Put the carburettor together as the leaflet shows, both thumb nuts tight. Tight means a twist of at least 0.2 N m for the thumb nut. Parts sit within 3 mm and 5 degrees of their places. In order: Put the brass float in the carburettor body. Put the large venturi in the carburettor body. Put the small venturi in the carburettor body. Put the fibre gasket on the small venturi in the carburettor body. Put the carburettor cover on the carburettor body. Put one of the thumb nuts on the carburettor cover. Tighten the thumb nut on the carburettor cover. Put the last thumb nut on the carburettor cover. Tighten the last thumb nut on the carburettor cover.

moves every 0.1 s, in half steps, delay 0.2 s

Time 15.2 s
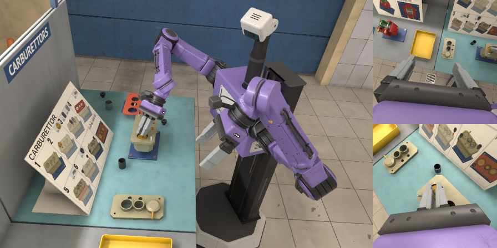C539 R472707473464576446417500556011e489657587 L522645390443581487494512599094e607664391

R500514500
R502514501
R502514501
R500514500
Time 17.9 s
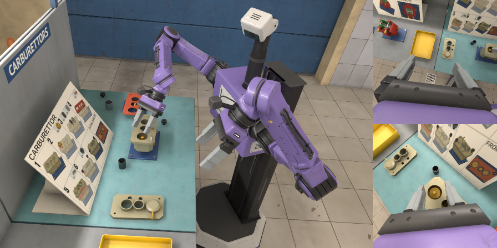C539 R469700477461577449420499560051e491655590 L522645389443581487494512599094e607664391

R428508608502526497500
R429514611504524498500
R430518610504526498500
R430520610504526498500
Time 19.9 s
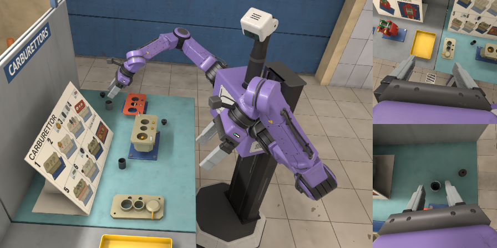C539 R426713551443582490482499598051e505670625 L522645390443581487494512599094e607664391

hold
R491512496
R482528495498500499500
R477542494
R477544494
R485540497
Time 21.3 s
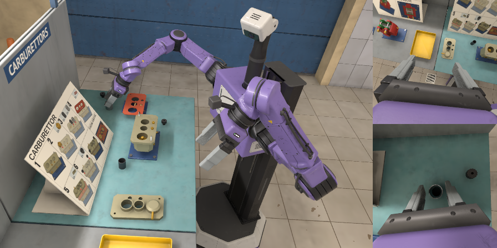C539 R421726549444582489481500598051e502672622 L522645390443581487494512599094e607664391

hold
R500500500
hold
hold
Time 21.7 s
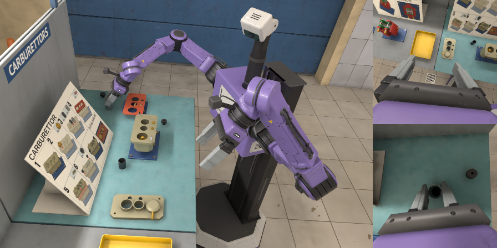C539 R421726549444582489481500598034e502672622 L522645390443581487494512599094e607664391

R500500500500500500490
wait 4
R500484500
R502468497
R510446483500496500500
R521436466500492500500
R535426447500488500500
R546422435500488500500
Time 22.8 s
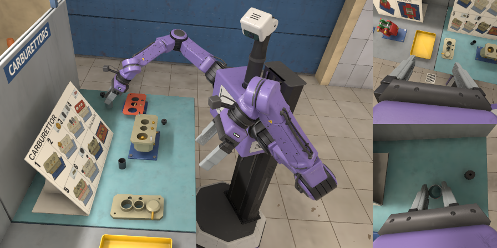C539 R422720548444582488480500598034e502670622 L522645390443581487494512599094e607664391

R556420424500490500500
R564424420500490500500
R569428419500488500500e490462466
R573434417500484500500
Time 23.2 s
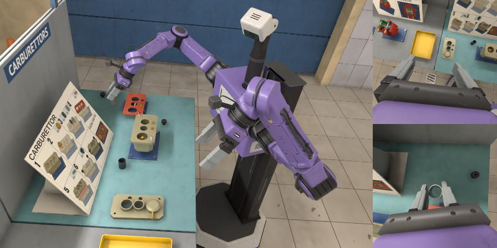C539 R430707537445582485473500596034e501663617 L522645390443581487494512599094e607664391

R576440417500480500500
R580448415500474500500
R586456414500468500500
R591464413498462499500
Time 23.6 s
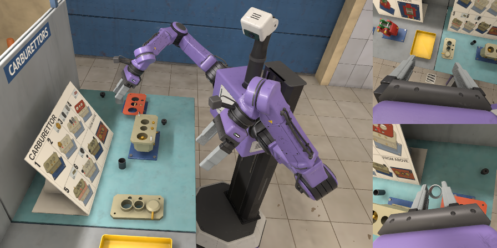C539 R443696522447582480464500593034e500657611 L522645390443581487494512599094e607664391

R596480413498460499500
R595498418498458499500
R587520429500462500500
R572536443500470500500
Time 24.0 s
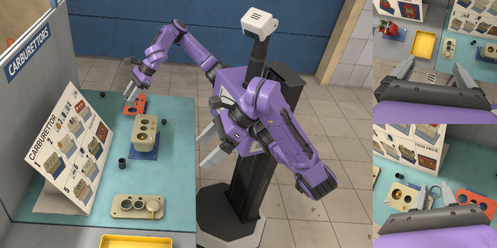C539 R459690507452582469445500584034e499652606 L522645390443581487494512599094e607664391

R551540463498478499500
R532536476498486499500
R515522489
hold
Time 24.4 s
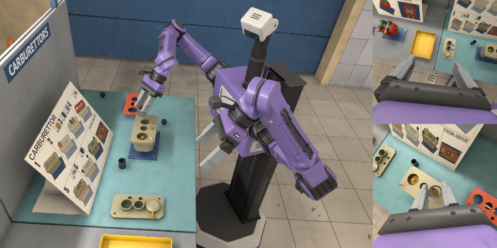C539 R470695498458582461431500573034e497653603 L522645389443581487494512599094e607664391

hold
hold
hold
hold
hold
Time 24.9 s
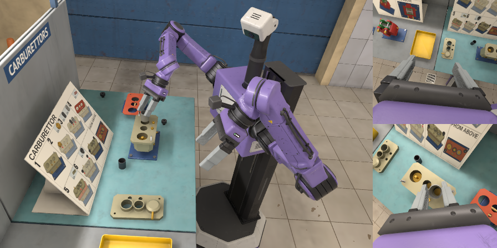C539 R471698497459582460430500572034e496654602 L522645390443581487494512599094e607664391

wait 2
R502502501
R502506501500498500500
R500510503
R500510503
R499512502
R500512500501500498500
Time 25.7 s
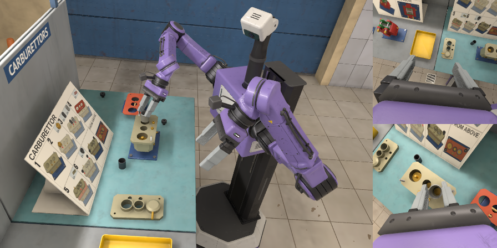C539 R472699497460582460429500571034e496654603 L522645390443581487494512599094e607664391

R500514500
R502514501
R502514501
R502514501
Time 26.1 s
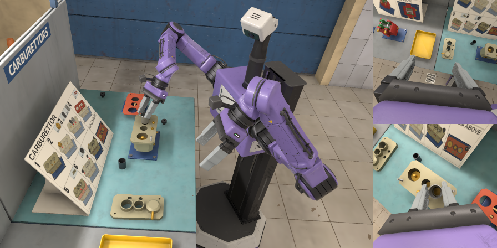C539 R472701497460583460429500571034e496655603 L522645389443581487494512599094e607664391

R500512500
R500512500
R500512500
R500514500
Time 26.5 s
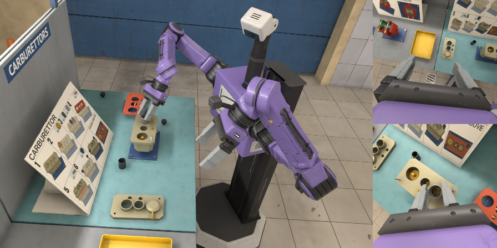C539 R472704497460583460430500571034e495656603 L522645390443581487494512599094e607664391

R502514501
R502514501
R500514500
R500514500
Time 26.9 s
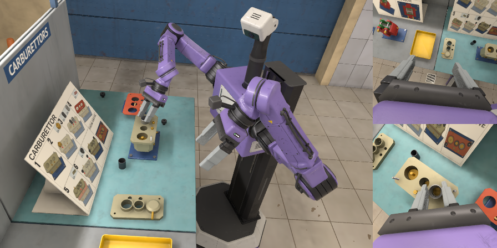C539 R472706497460583460429500571034e495656603 L522645390443581487494512599094e607664391

R500514500
R502514501
R500510500
hold
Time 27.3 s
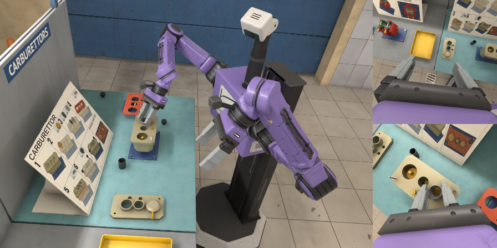C539 R472708497460582460429500571034e494657603 L522645390443581487494512599094e607664391

hold
R500500500500500500500
hold
hold
hold
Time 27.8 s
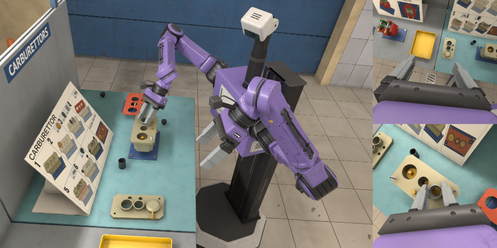C539 R472708497460582460429500571034e494657603 L522645390443581487494512599094e607664391

hold
hold
R500500500501500498510
R500500500501500498506
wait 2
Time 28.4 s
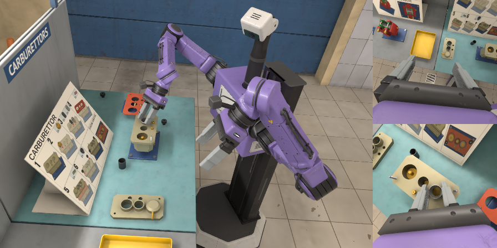C539 R472708497460582460429500571044e494657603 L522645390443581487494512599094e607664391

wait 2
R500496500
R500480500
R498462503503498500500
R495444511505492496500
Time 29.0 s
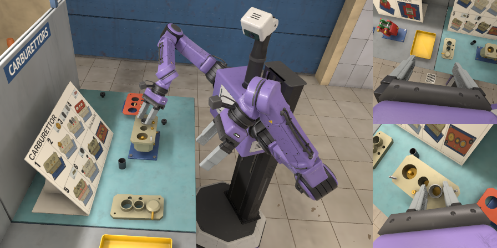C539 R472708497460583460429500571040e494657603 L522645390443581487494512599094e607664391

R487440525510484493500
R470446552515474486500
R456466579523466482500
R445492598527460480500
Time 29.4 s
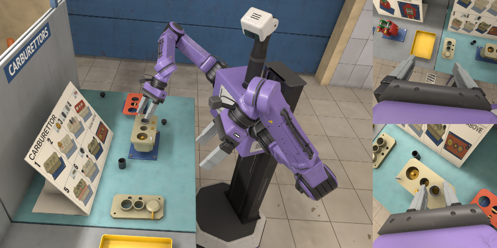C539 R470699499464585461426499567040e497655605 L522645389443581487494512599094e607664391

R442520606531456480500
R442544606533454481500
R443558604536452484500
R445568598539450486500
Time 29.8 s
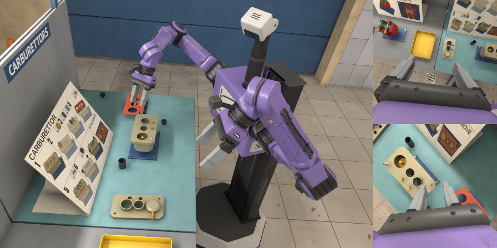C539 R461698516483593469412500547040e499658611 L522644390443581487494512599094e607664391

R447572592539450491500
R452570581535454493500
R457562568531460495500
R466546552524470497500
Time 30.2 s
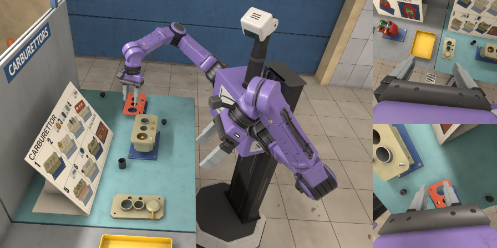C539 R452709532497599486402500519040e498659611 L522645390443581487494512599094e607664391

R475532536517480500500
R486516520
R494506508506496502500
hold
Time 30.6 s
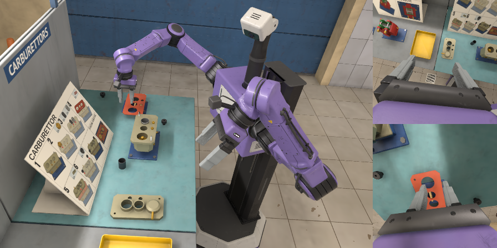C539 R446717541501600499400501502040e496659608 L522645390443581487494512599094e607664391

hold
R500500500
L499500502
L488504504498504499500
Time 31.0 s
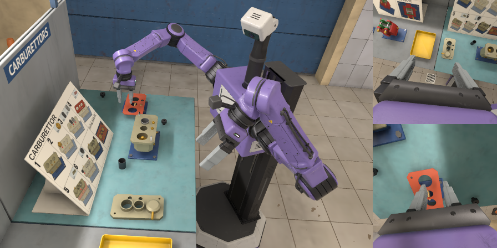C539 R446717541500600501400500501040e496659608 L522645389443581487494512599094e607664391

L464516513495514494500
L428534525491528491500
L388558544489544487500
L356586565489558487500
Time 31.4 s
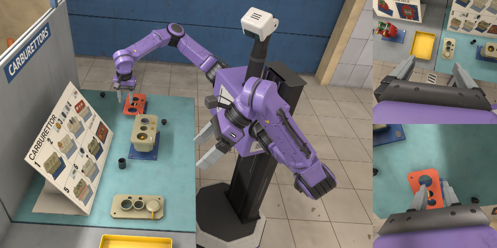C539 R446717541500600501400500501040e496659608 L517647391445582489501515599094e604663391

L333614590492570487500
L322642617500576490500
L325664641507578493500
L338678660518576498500
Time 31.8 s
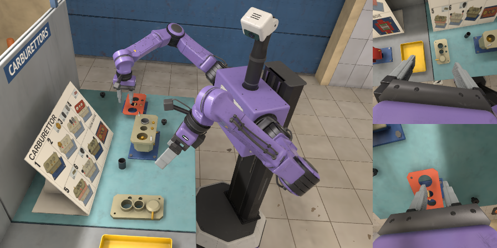C539 R446717541500600501400500501040e496659608 L491664405450587504539518590094e588662392

L362680672526568501500
L389670671533558506500e394570525
L417652659533546506500e412568528
L441622635531534508500e437562524
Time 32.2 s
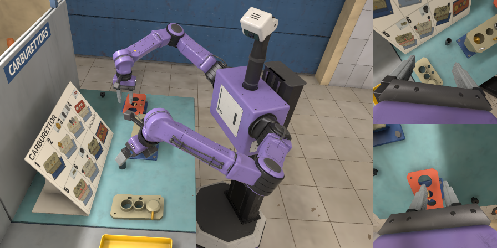C539 R446717541500600501400500501040e496659608 L465695433460585534573507568094e566670396

L463588601524522507500
L479552561515512506500
L492524529
hold
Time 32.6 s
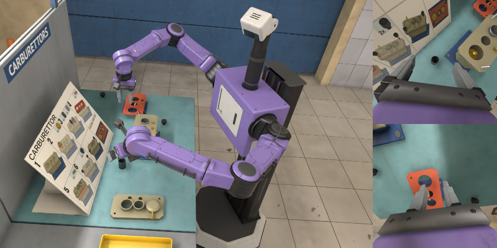C539 R446717541500600501400500501040e496659608 L457712452465578552583500555094e556679400

hold
hold
hold
L500500500500500500460
L500498500500500500460
